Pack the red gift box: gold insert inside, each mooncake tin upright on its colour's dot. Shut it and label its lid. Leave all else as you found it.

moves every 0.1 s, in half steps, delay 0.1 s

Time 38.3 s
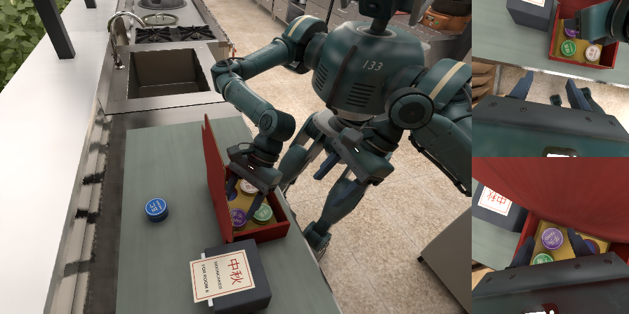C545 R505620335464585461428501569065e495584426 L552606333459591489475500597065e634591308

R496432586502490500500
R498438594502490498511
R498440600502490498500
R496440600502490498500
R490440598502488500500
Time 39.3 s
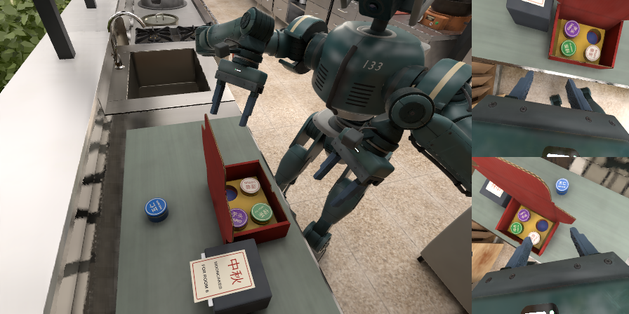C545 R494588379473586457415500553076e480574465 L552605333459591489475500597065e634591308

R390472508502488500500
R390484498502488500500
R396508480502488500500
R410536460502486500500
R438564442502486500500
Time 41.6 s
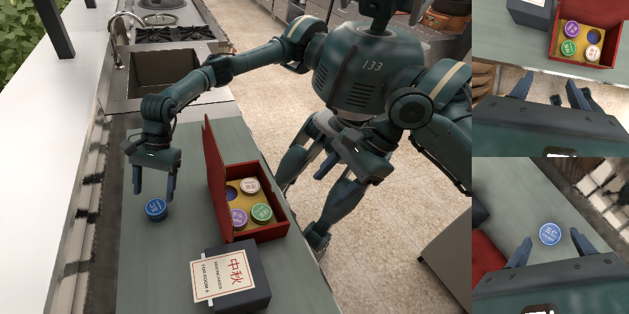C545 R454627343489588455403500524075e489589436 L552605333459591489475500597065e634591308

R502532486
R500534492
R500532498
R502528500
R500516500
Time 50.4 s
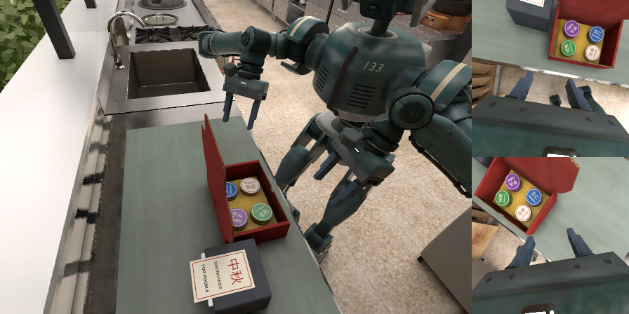C545 R505605391481591462411500545065e483582474 L552605333459591490477500597065e633591305

B497522478
B497527474
B497530470
B497533466
B496535464
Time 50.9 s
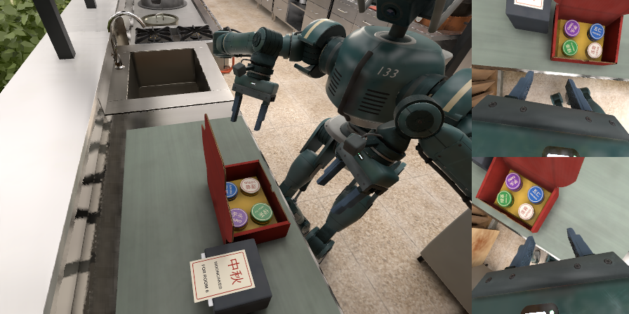C545 R511605391477591464415500553065e497582476 L552605328458591494486500599065e630591293

B496537462
B496538461
B496539461
B496538462
B496537462
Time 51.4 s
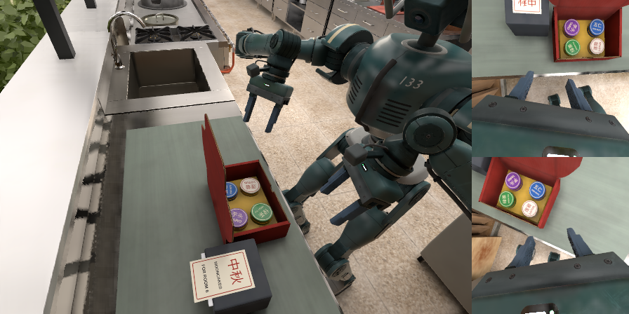C545 R520605390473590468424500565065e518582476 L552605322458591500500500600065e623591276

B496535464
B497533467
B497529470
B497525473
B497521478
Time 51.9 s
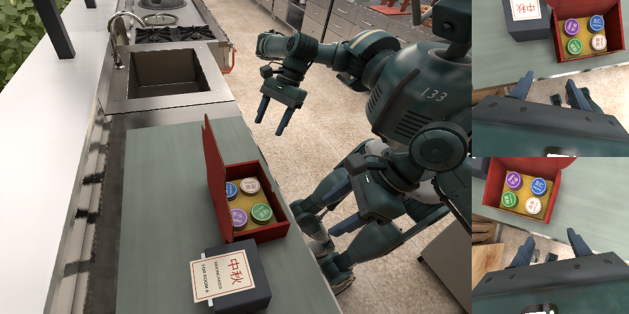C545 R527605388469591471432500573065e535582475 L550605317458591505512500599065e616591263

B498517483
B499513488
B499507493
hold
hold
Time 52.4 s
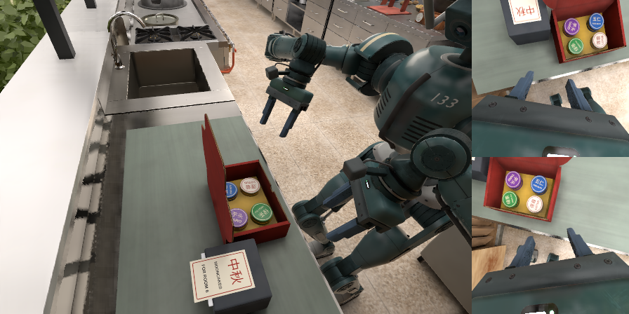C545 R529605387468591472435500576065e540582473 L550605315458591507516500599065e613591259

hold
hold
hold
hold
R482492498500488500460 L484488496500512500460
R462484496500474500460 L466476492500524500460
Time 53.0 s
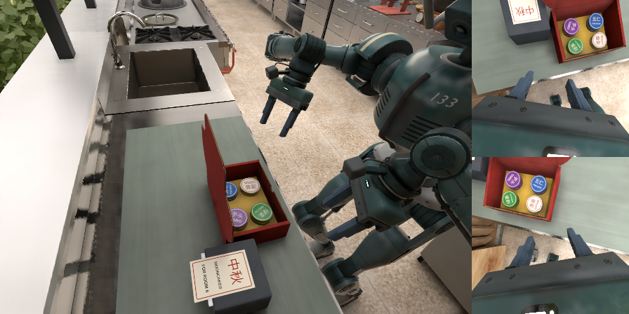C545 R528605387469591471433500574063e540582474 L549605315458591508519500598058e613591259

R442476494502462500460 L448462486498538498462
R430472492502452500466 L436454484498546498500
R422468492502448500500 L430448482498552498500
R422468494502446500500 L428448482498554498500
R422466494502446500500 L428450480498556498500e448456528
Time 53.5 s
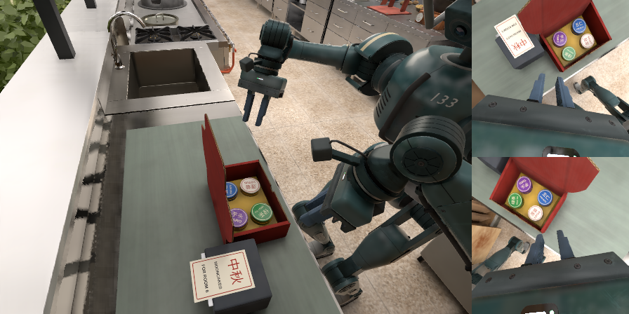C545 R510597385483591463408500540020e539580471 L532593311467592523557500582020e602586264

R422466494502446500500 L426456480498554500500e450446530
R420466494502446500500 L424470478498554500500
R420468494502446500500 L422486476498554500500
R422476492502448502500 L422502476498550500500e442454556
R428486490502452502500 L428514478498546500500
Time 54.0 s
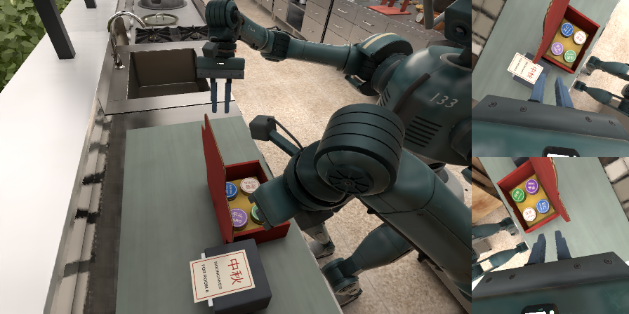C545 R490589383503592461400500492020e534573454 L513586305483592534589499546020e587573276

R442498490502460502500 L440516482498538500500
R456506490502470502500 L456516486498528500500
R474506494502484502500 L476510492498516500500
L492504496
hold
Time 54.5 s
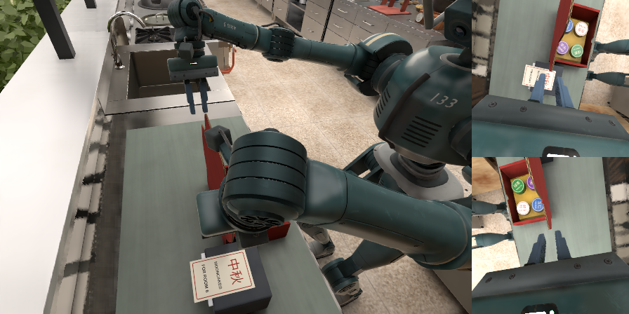C545 R481589381512593464405500470020e534567438 L503589302491593537597499525020e578567288

hold
hold
hold
hold
L500516506500498500500
R500504500 L500530510500496500500
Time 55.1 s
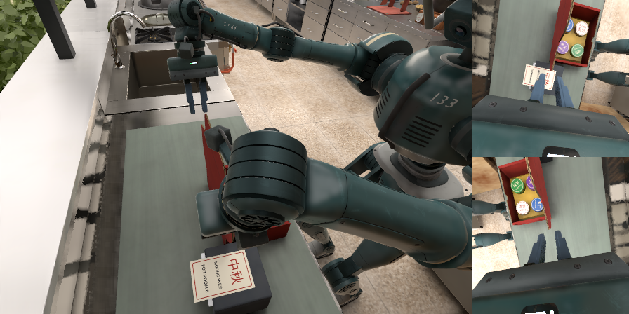C545 R481589381511593464405500470020e534567438 L503590303491593536597499526020e578568288

R504520496500502500500 L502540512500494500500
R510536490500504498500 L502542514500494500500
R510546486500504498500 L498542516
R508548484500502500497 L496540516500500500497
R506546484500500500497 L496536514500500500497
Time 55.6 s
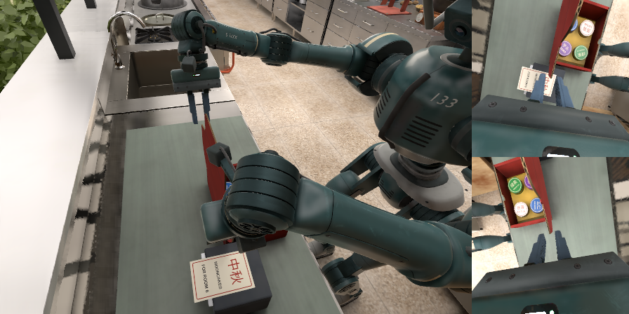C545 R482598379511593464404500472017e533573441 L503601306490593536596500529018e579575284

R506538486500500500497 L498528512500500500497
R502522492 L498516506
R500508498500500500497 L500506502500500500497
hold
R502500500500500500497 L500500500500500500497
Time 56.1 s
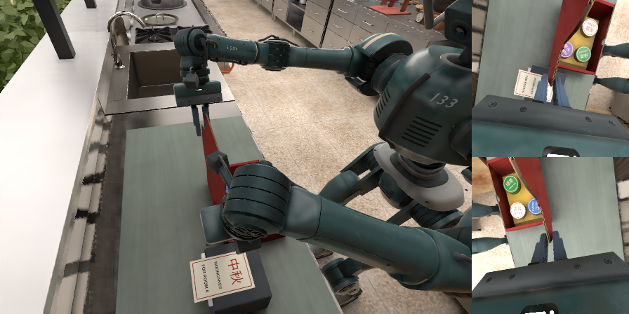C545 R483603377511593464404500472011e533576442 L503605308490593536596500529012e580578284

hold
R500498500500500500497 L500498500500500500497
hold
hold
hold
L500498500500500500497
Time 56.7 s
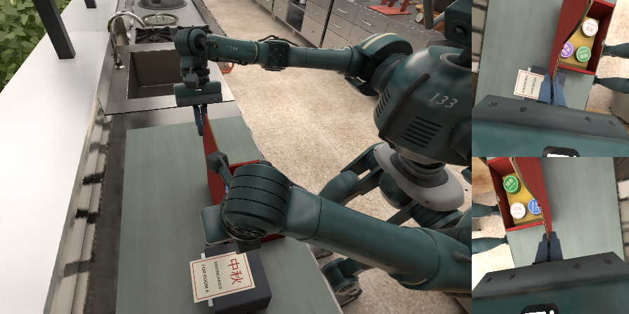C545 R483603377511593464404500473002e533576442 L503605308490593536596499529003e580578284

R506500502500512500500 L504500502500488500500
R514500502500536500500 L514500506500466500500
R522500502500552500500 L520500508500448500506
R526500500500556500500 L522500512500442500500
R526500498500556498500 L520500514500442500500
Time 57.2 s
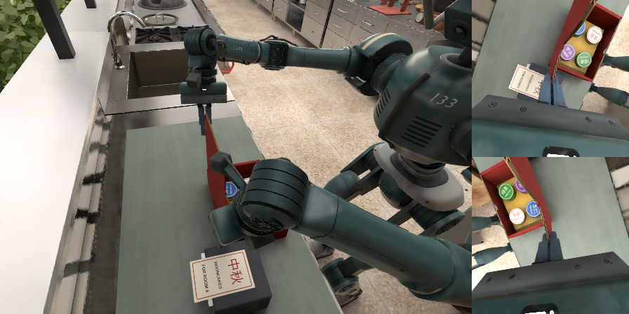C545 R486603377500593463400500499002e534579452 L505605309480593532585500553002e586581277

R524500494500558498500 L518500516500442500500
R524498492500558498500 L514500518500442498500
R522498490500558498500 L512500520500442498500
R522498488500556498500 L512500522500444498500
R520498484500556498500 L510500522500444500500
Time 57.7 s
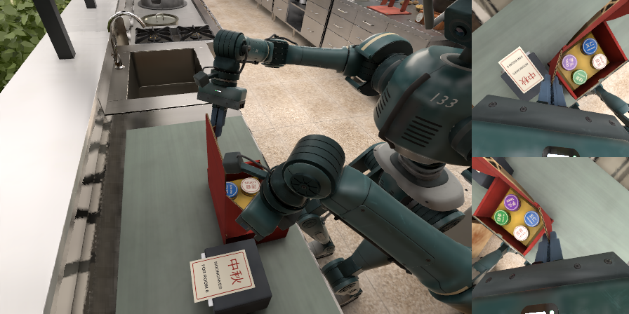C545 R492603376482593467413500549002e535580457 L510605314467593517547500588003e590582273

R518500482502558498500 L506500522500442500500
R516500482502558500500 L504500524500442498500
R514500480502556500500 L502500524500444498500
R512500478500556498500 L500500524500444500500
R514502480498552504500 L502502522500448504500
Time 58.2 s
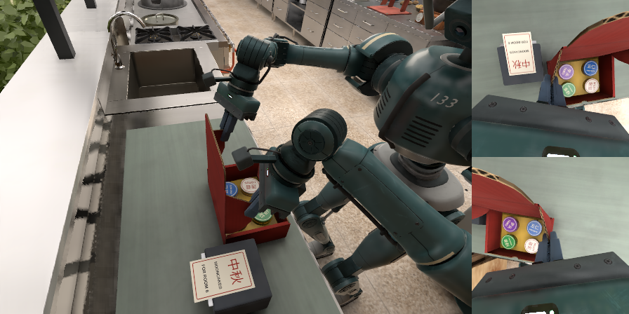C545 R496603372468593481449500586002e533578450 L511605319463593499497500600003e586581277

R520506486496542514500 L508508520498456514500
R524512494492528524500 L518514516494472524500
R528518502490514532500 L524520512492486532500e518530484
R530522506488504536500 L528524510490496538500
R530526506490500538500 L528528508488500538500
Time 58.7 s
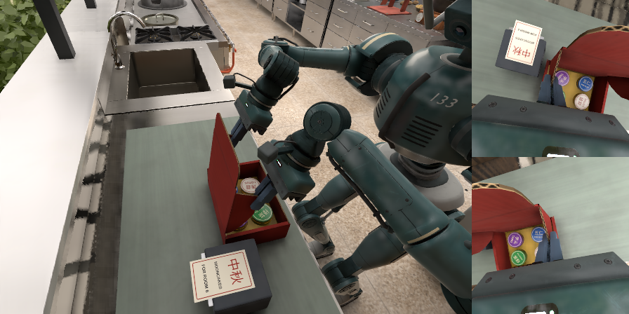C545 R502606370446583486475500597002e534580453 L515607324447583483469499595003e588586275

R528528506490498538500 L526530508488500538500
R526530506490498536500 L524532506488500536500
R524528506490498534500 L522532506488502532500
R518526506494494530500 L518528502488506528500
R512518506500490522500 L514522500488508518500
